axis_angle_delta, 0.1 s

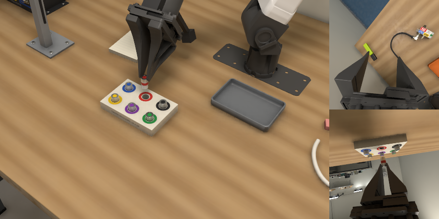R 284 -423 68, 79 15 -59, -19 98 0, 13. L 374 302 155, 46 -13 -88, -78 -54 -32, 75. Camera 698 -72 523, -56 -42 -71, -61 79 1

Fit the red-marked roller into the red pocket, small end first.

right position: -0.1 0.1 -0.2; rotation: 0.26 0.59 0.77 0.4; gripper: 0.3
